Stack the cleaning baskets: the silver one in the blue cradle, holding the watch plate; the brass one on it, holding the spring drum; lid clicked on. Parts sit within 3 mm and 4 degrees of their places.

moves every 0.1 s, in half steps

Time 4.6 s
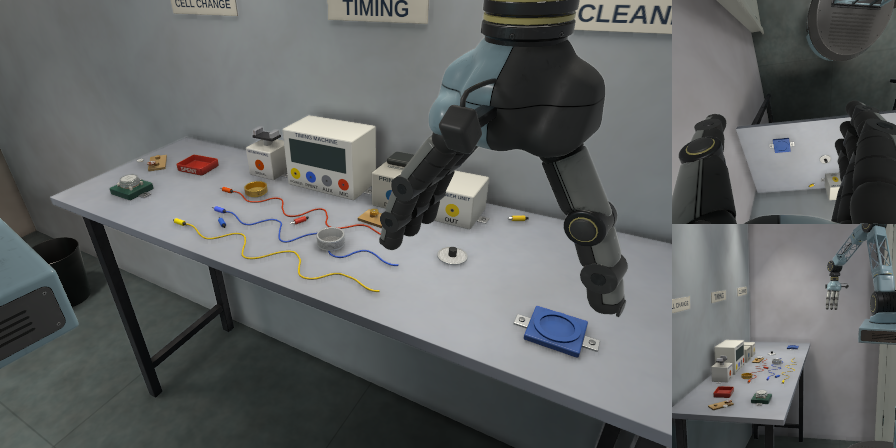C530 R532557341500600500426500567152t500408676i530590678m500590678r470590678e434427337

hold
Ri500503499r500503499
Ri500513494r500513494
Ri500520490r500520490
Ri500528482r500528482
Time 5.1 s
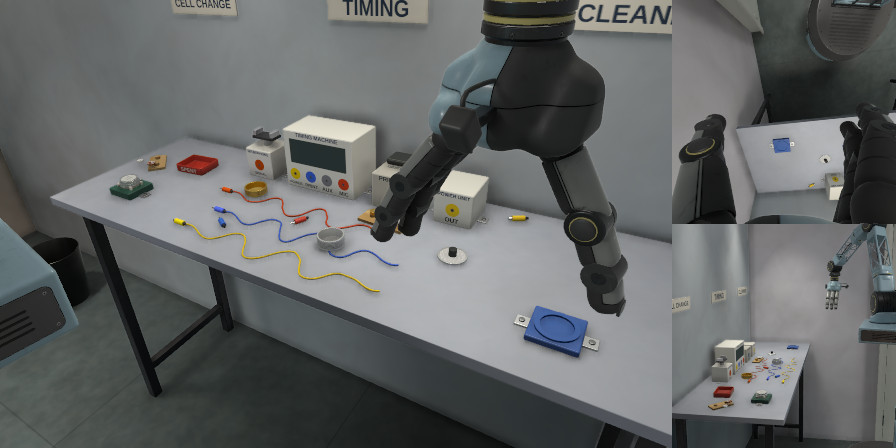C530 R532557342500600500426500567152t500408676i530605672m500590678r470605672e434427337

Ri500522485r500522485
Ri500515489r500515489
Ri500508494r500508494
hold
hold
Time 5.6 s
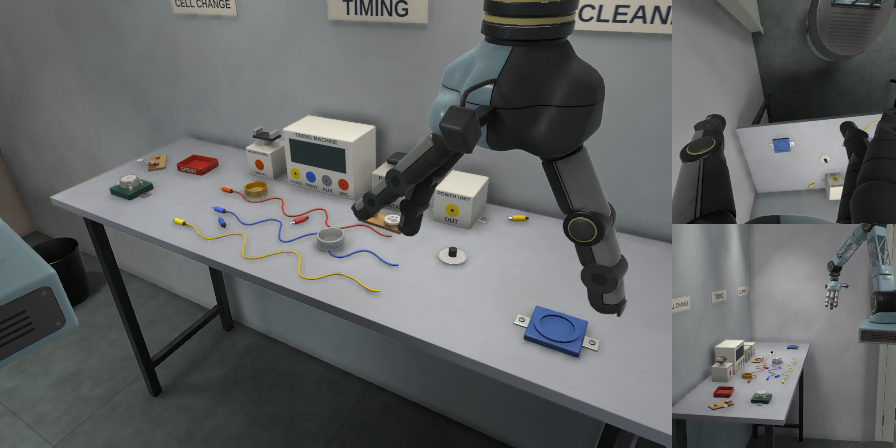C530 R532557342500600500426500567152t500407676i530624658m500590678r470624658e434427337

R499502507t500504500m500497500
R495508518500498500500t500507500m500493500
R488518536500496500500t500510500m500490500
R481526555500494500500t500511500m500489500
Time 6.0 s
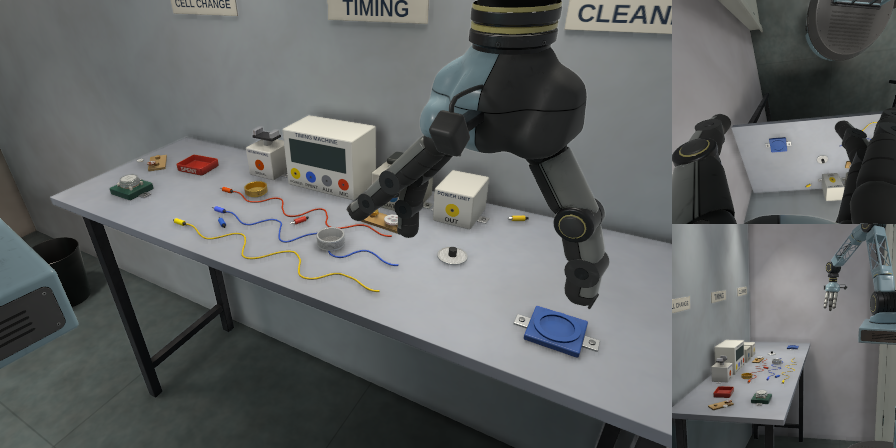C530 R531559345500600500425500566146t500414676i530624658m500583679r470624658e434427338

R476534572500494500500t500510499m500490499
R471540587500494500500t500508499m500490499
R468546595500494500500t500507499m500490499
R467546598500494500500t500506500m500489500
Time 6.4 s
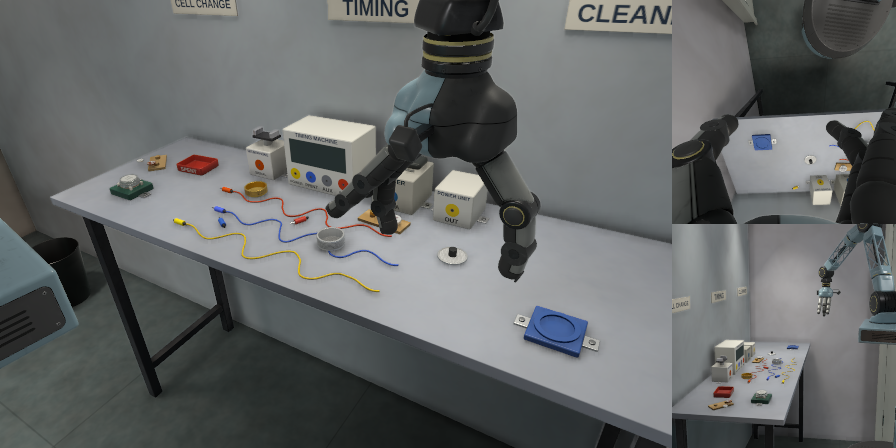C530 R526567362500600499422500563122t500425676i530624658m500570678r470624658e436428343

R467546598502492499500t500507500m500489500
R469546597502492499500t500507500m500494500
R467546596500492500500t500508500m500494500
R467546598501492502500t500509500
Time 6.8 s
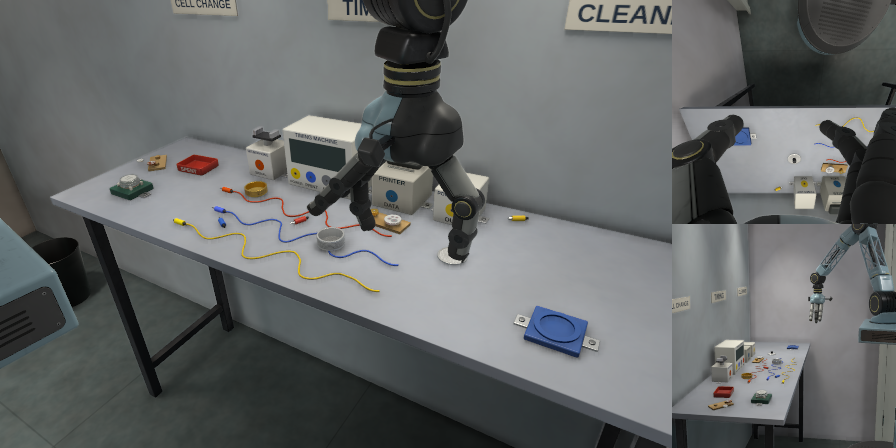C530 R519577383500600499419500559106t500432676i530624658m500561678r470624658e440429350

R467546598503492501500t500506500m500499500
R468546595502492499500t500500501i500500499m500493500r500500499
R468546595502492499500t500498500i500501499m500499500r500501499
R467546598500492500500t500501500
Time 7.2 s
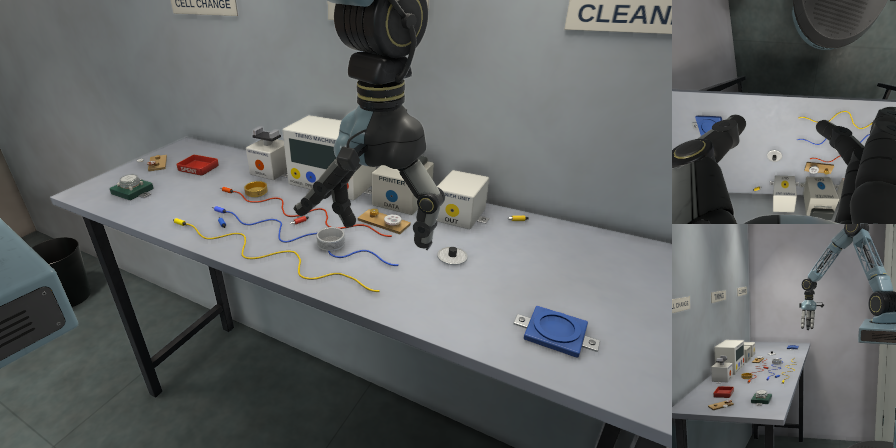C530 R512588406500600500415500553098t500435676i530621660m500556678r470621660e447433359

R469546597500492500500t500501499m500501500
R469546597502490499500t500505500i500502498m500495500r500502498
R467546596502492499500t500503500i500503497m500501500r500503497
R468544595502492499500m500499500
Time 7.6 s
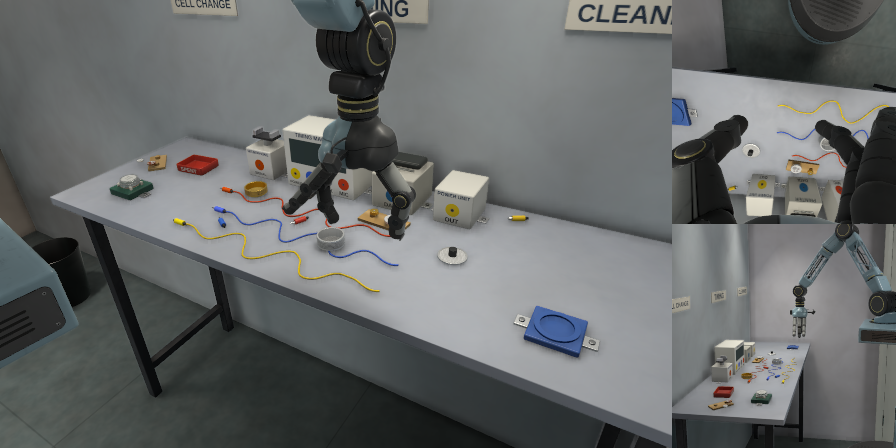C530 R505598426500600499412500548093t500438676i530621660m500555678r470621660e453439372

R469544597502492499500t500502500i500504496m500503500r500504496
R467546596501492502500
R467546596501494502500i500505496r500505496
R469546597502494499500
